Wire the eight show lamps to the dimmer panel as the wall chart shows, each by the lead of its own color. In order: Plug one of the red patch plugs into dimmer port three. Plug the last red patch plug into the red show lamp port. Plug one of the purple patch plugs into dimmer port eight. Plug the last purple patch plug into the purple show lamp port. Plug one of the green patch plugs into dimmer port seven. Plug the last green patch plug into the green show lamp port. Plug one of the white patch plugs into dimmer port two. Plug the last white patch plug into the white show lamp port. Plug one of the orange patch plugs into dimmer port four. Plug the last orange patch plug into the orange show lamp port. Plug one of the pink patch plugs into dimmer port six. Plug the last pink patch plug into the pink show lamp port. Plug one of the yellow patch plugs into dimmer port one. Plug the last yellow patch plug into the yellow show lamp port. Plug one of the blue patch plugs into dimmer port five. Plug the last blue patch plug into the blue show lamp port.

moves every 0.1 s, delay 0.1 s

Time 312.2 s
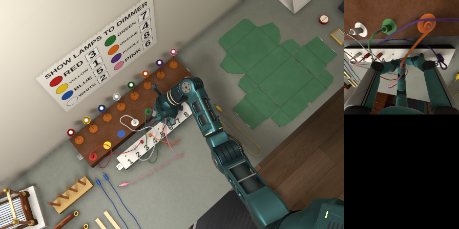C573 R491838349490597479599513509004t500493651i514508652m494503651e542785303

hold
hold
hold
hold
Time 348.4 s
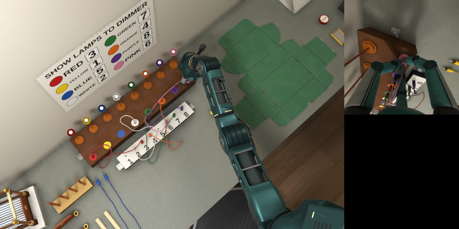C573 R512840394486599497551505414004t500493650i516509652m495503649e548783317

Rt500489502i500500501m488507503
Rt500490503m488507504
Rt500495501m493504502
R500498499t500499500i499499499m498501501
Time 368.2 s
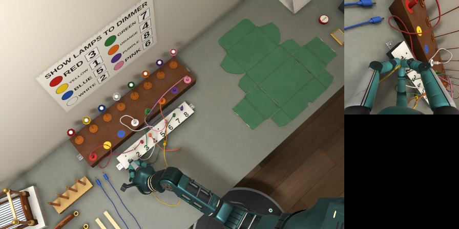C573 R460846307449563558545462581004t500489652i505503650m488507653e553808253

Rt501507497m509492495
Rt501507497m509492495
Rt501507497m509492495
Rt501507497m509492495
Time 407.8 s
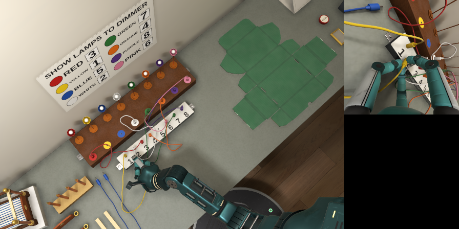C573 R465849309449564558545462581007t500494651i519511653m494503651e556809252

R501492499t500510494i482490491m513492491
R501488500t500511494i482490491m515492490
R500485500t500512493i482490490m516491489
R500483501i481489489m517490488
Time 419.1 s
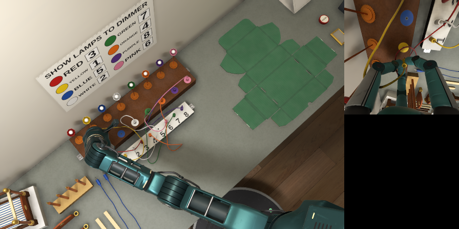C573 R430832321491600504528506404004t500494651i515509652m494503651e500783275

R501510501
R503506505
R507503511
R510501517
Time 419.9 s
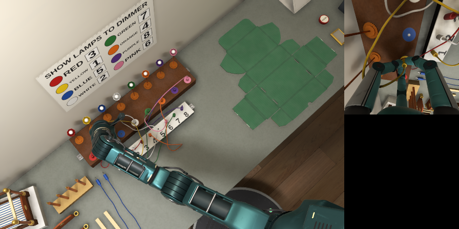C573 R435836329491600504528506404004t500494651i515509652m494503651e503785279

R503497504
R498495495
R493493489
R490494485
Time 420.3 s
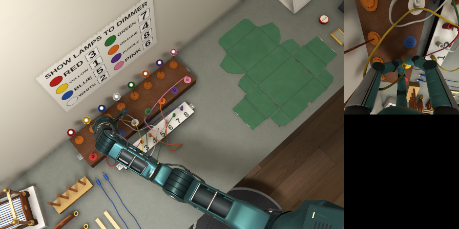C573 R437835331491600504528506404004t500494651i515509652m494503651e504785280

R490496483
R493499488
hold
hold
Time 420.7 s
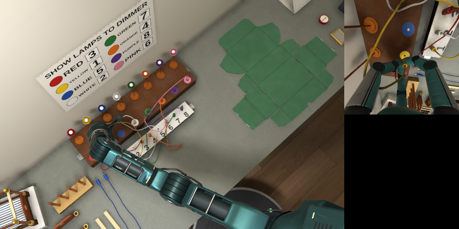C573 R433834325491600504528506404004t500495651i515509652m494504651e502785277

hold
hold
R500499500
hold
hold
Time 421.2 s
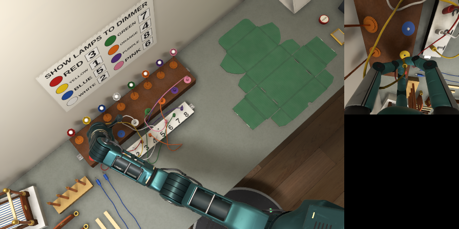C573 R433834326491600504528506404004t500495651i515509652m494504651e502784277

hold
R502504502
R504507503
R503507502
R500505500
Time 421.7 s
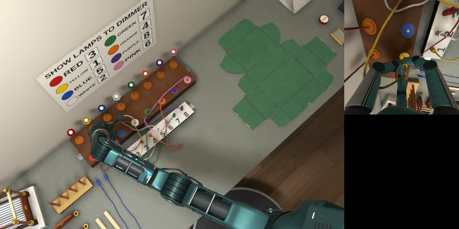C573 R434835326491600504528506404004t500495651i515509652m494504651e502785277

R498504498
R498503498
R499502498
R500502499
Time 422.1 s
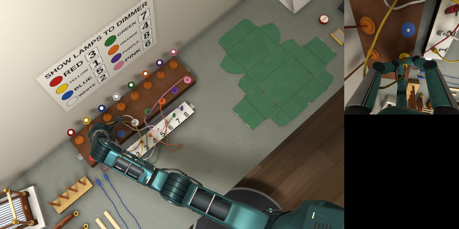C573 R433837326491600504528506404004t500495651i515509652m494504651e502785277

R500503500
R500504500
R500504500t500521486i471483479m528484476
R500504500t500524483i468481475m531482471
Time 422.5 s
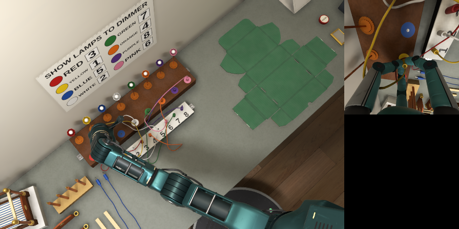C573 R433838326491600504528506404003t500495651i515509651m494504651e502785277

Rt500526480i465480471m534480467
Rt500527479i464479469m535480465
hold
hold
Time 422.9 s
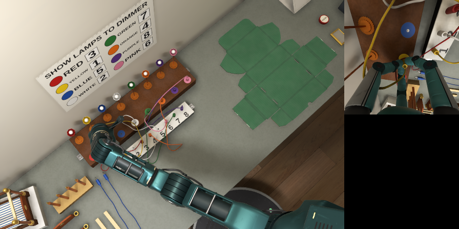C573 R433838326491600504528506404003t500495650i515509651m494504651e502785277

R500505500
R500508500
R500511500
R500513500
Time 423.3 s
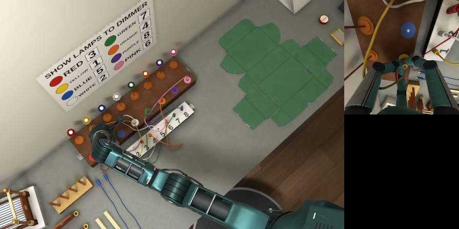C573 R433839326491599504528507404003t500496650i515509651m494504651e502785277

R501514499
R501516499
R501516499
Ri465480471
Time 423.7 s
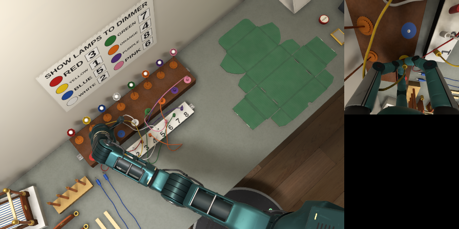C573 R433840326490599505528507404002t500496650i515508650m494504651e502785277

R501509499
R501502498
R501500499
R501498499
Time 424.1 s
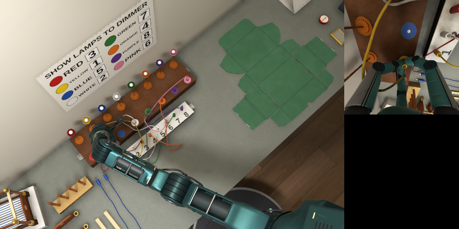C573 R433840326491599504528506404003t500496650i515508650m494504651e502785277

R501497499
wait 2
Rt500524483i467481474m532481470
Rt500510492i479488487m518490485
Rt500493500i495497498m498501498
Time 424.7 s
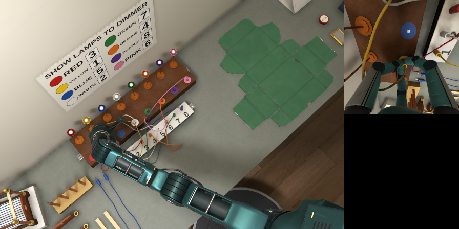C573 R433840326491600504528506404003t500495650i515509651m494504651e502786277

Rt500487502i501501501m491505501
Rt500486503i501501502m490506502
R500499499t500487503m491505502
R500499500t500491502m496502501
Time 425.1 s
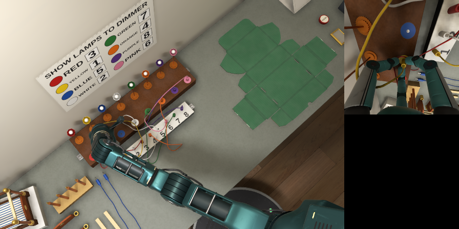C573 R433840326491600504528506404019t500483652i516509652m485509652e502786277

R500497500m499500500
R501491500t500498501m502499500
R501484500i499500499
R501476500t500501500
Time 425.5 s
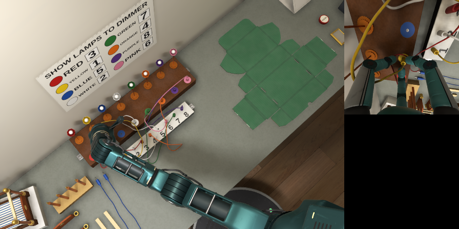C573 R433837325491600504528506404024t500477653i516510653m483510653e502786277

R500468500t500502500
R500463500t500502500
R500460500t500502500
R501471495498503504500t500502499
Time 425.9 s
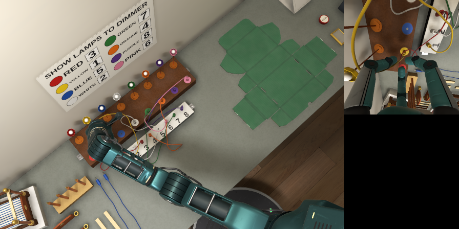C573 R434824326491599504528506404022t500479653i516509652m484509653e502784277

R504494485494509511500t500502499
R506510479490515518500
R506512481487519522500
R505508485485521524500
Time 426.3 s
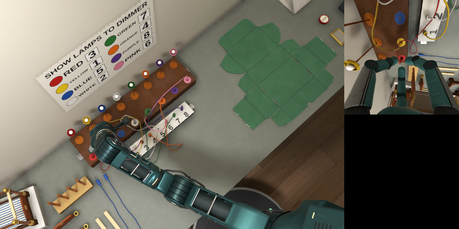C573 R435821319473596498512501401020t500481652i516509652m484509653e505791276

R505507487483522524500
R505507487483522523500
R504506487483522522500
R503506487482521522500
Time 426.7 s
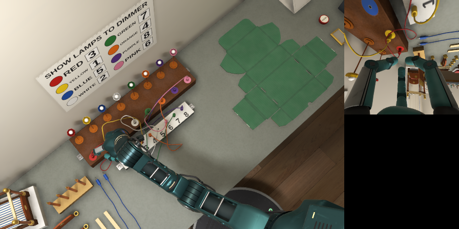C573 R436823314440580491485478404020t500481652i516509652m484509653e516805274

R503506488481522522500
R504506489481522521500
R503506488480522520500
R503506488480522519500
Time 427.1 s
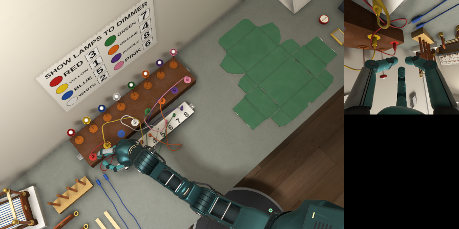C573 R436825309417555496468447421020t500481652i516509652m484509653e527816269

R502506488479523518500
R502506488478523517500
R502505488478522517500
R502505488478522517500
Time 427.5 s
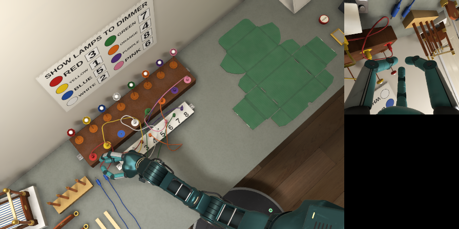C573 R437827304407534512465419453020t500481652i516509652m484509653e535823262

R502506488477523516500
R501505488476523514500
R501505488476523513500
R501505488476523513500
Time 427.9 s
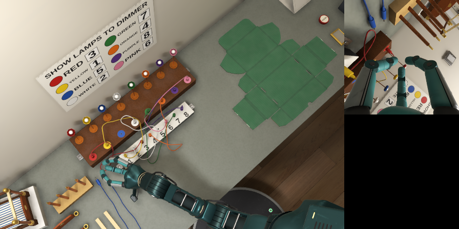C573 R438829300408520534476403493020t500481652i516509652m484509653e541827255

R501506488475523512500
R501506489474522511500
R501506489474522511500
R501506489474522510500
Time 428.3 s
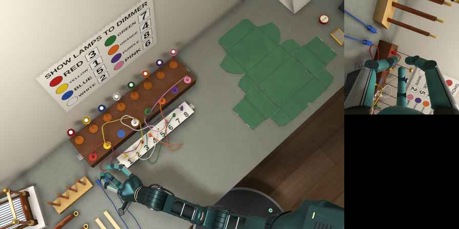C573 R438831296419522555497406533020t500481652i516509652m484509653e543828251

R501506489473522508500
R500506489473522507500
R500507489473523507500
R500509489472522506500
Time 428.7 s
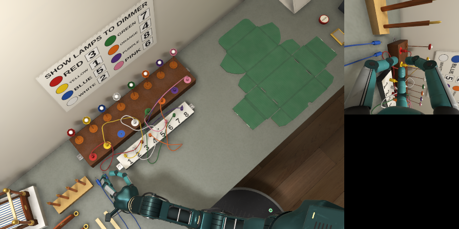C573 R439834291436537567522425562020t500481652i516509652m484509653e540827250

R501510490472522505500
R501512491474520504500
R501516491479516503500
R501516493486510502500
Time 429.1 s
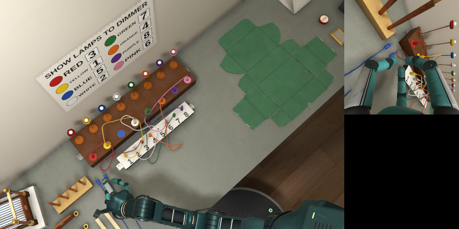C573 R440839287453559566548454575020t500481652i516509652m484509653e535825250

R501514496493505500500
R501509499
hold
R500501500
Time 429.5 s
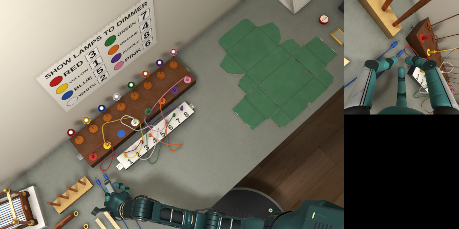C573 R440844285457564563553461575020t500481652i516509652m484509653e535825250

hold
hold
R500500500
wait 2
R494504508
R488507516499499500500
R485509520
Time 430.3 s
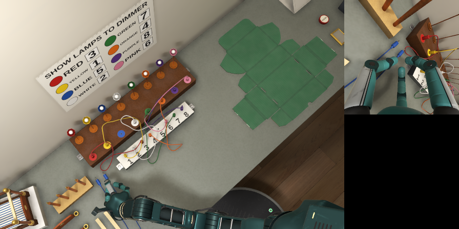C573 R440845286457564563553461575020t500481652i516509652m484509653e534824250

R486509519500499501500
R490510514
R494510508
R498510504
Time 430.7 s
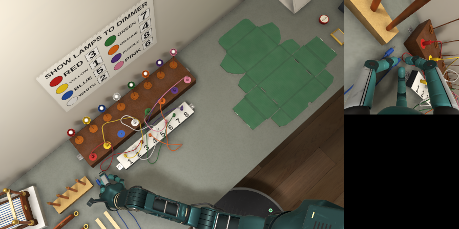C573 R434849294456564563552462576020t500481652i516509652m484509653e530822254

R500508502
R500506500
R500505499
hold
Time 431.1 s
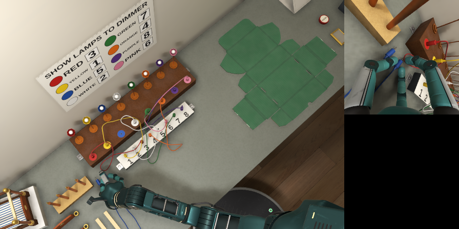C573 R433852295456564563552462576020t500481652i516509652m484509653e530822254

hold
Rt500499501
Rt500501501i498499501m503498500
Rt500504501i496498501m505497500
Rt500504500i496498500
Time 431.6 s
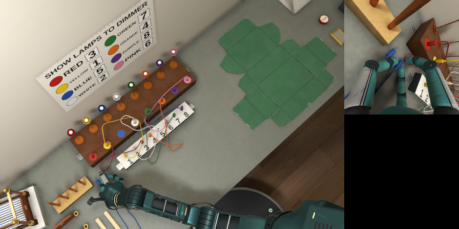C573 R433853295455564563552462576019t500483652i516509652m485509653e530822254

Rt500505500i494497499m505497499
Rt500502499i496498498m504498498
Rt500504497i493496496m508495495
Rt500505496i494496495m509495494
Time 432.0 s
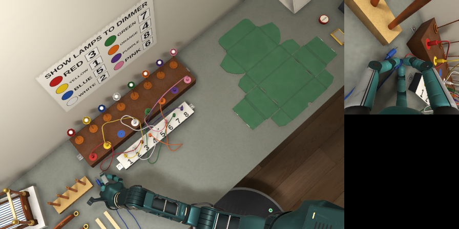C573 R433853294456564563552462576010t500486653i510506652m488507653e530822254

Rt500507497i494497497m509495495
Rt500505499i499500500m505497498
R500498500t500504499i502501502
R500494501t500504498i501501501
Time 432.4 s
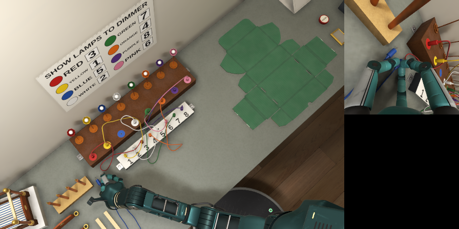C573 R433853295456564563552462576004t500487652i504503649m489506652e530822254

R500489501t500504498i501501501
R500482501t500503499i502501501m504497498
R502468502501500503500
R506455505502499506500
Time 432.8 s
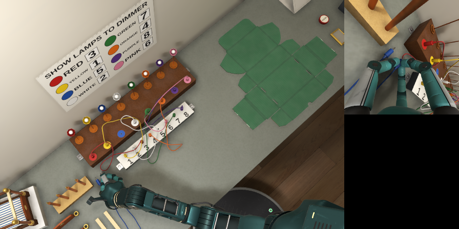C573 R434849295456564563552462576006t500486652i506504650m489506653e530822254

R513452513502498507500t500504498
R520458519503497506500
R532474521502496503500t500505497i499499499m505496497
R542493516502495499500i498499499m506496497
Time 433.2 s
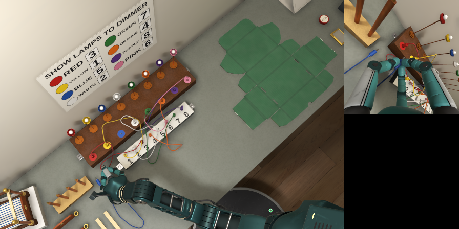C573 R438831299449558563553464577007t500486652i507504650m489507653e532822256

R543515509500495496500t500506497i497498498m507495496
R536531503499496494500i497498498
R522537501498498493500t500507497m508495495
R510533500497500494500t500505498i501500501m505496497
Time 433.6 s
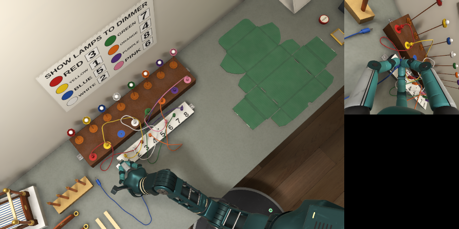C573 R455834304446560559546462580005t500486652i505503649m489506652e543827257

R503525500t500503499i503502502m503497498
R501516500
R500510500
R500507500m504497498
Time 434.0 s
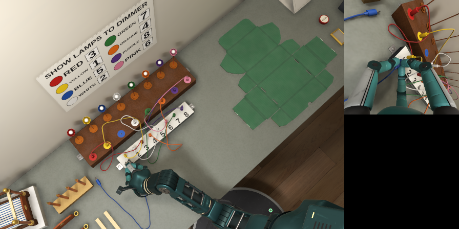C573 R457845304450564558544462581006t500486652i506504650m489506652e547828255

R500506500
R500506500
hold
Rt500505498i498499499m504496498
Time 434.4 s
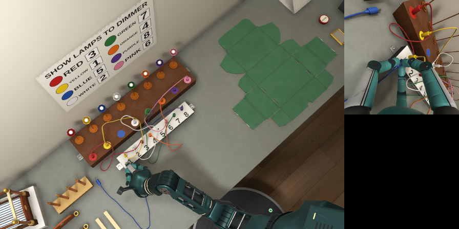C573 R457847304449564558545462581007t500486652i507504650m489506652e548829255

Rt500506498i497498499m505496498
Rt500506497i496498498m506495497
Rt500505498i497498499m505496498
Rt500501499i499499499m502499499
R500506500t500499500i501500500m499500500
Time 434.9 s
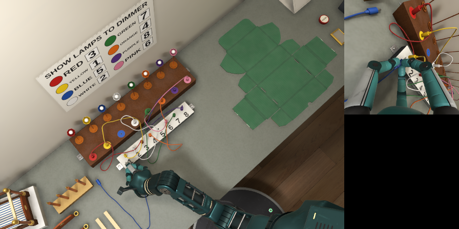C573 R457847304449563558545462581006t500487652i507504650m489506652e548829255

R501508499t500498500i502501500m499501500
R502509498t500498500i502501500m498501500
R502510498t500498500i502501500m498501500
R501508499
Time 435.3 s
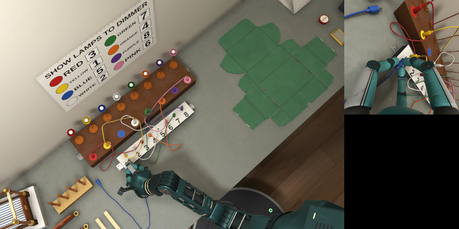C573 R458848303449564558545462581013t500484652i512507651m488507652e548829254

R500508500i497498498
R500507500t500503500i501500500m502499500
Rt500505500m504498500
Rt500505500i501500500
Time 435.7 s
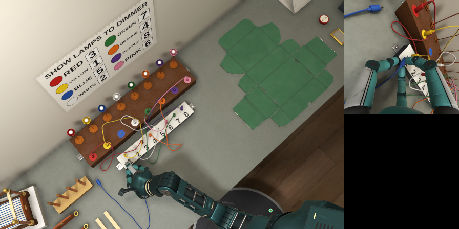C573 R458849303449563558545462581017t500483652i516509652m487508652e549829254

Rt500505500m504498500
Rt500505500i500500501m504498500
Rt500505500i500500501m504498500
Rt500505500m504497500
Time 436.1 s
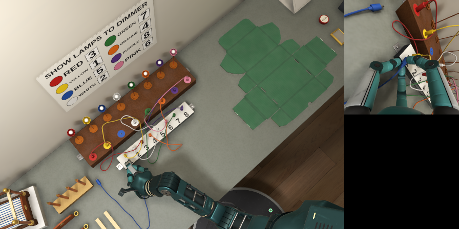C573 R458849303449563558545462581011t500490653i518511652m491505653e549829254

Rt500501499i497498499m502499499
Rt500504497i492495496m506497496
Rt500507495i487493494m510494493
Rt500509495i486492494m511494493
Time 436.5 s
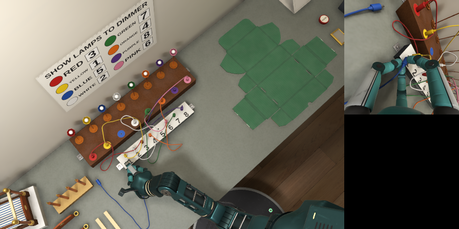C573 R458849303449563558545462581008t500492652i519511652m494504652e549829254

hold
hold
R500499500t500515491i477487487m519489486
R500495500t500525482i466480475m530482472
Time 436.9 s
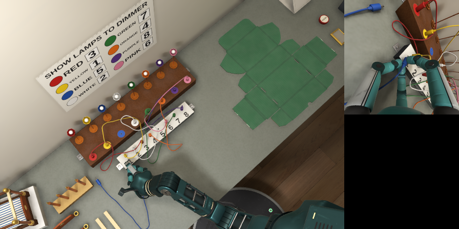C573 R458849303449563558545462581007t500493652i519511652m494503651e549829254

R500491500t500529478i462478469m534480465
R500488500t500524483i468482477m529483473
R500484500t500520487i473484482m525485479
R501480502499500499500
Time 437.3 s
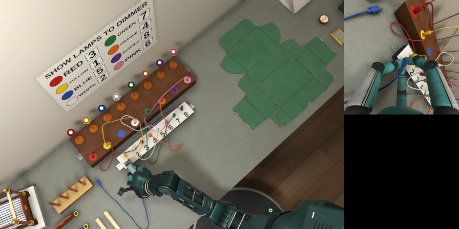C573 R458846303450564558544462581004t500494651i516509651m495503651e548829255

R504472508493504497500i473484481
R509467515487510495500
R512471519481515493500t500522485i471483479m527484476
R513480520477518492500t500525482i468481475m530483472
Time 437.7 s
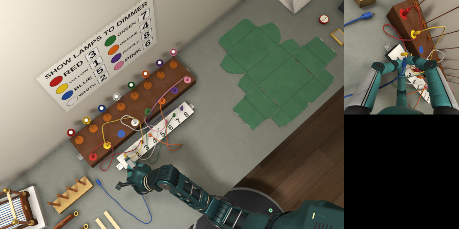C573 R460836306455571555548467581004t500494651i516509652m495503651e541826260

R513486521475519492500t500527480i465480471m533481468
R513490521475519492500i466480472m532482469
R513492522475519493500t500521486i472484480m526485477
R514494522475519493500t500520487i473484481m525485479
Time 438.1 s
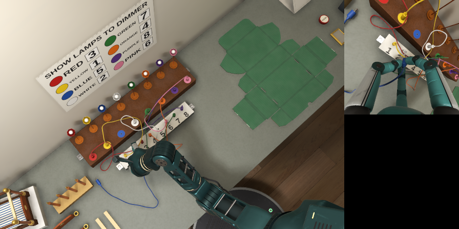C573 R466830314477590536566488574004t500494651i516509652m495503651e531817274

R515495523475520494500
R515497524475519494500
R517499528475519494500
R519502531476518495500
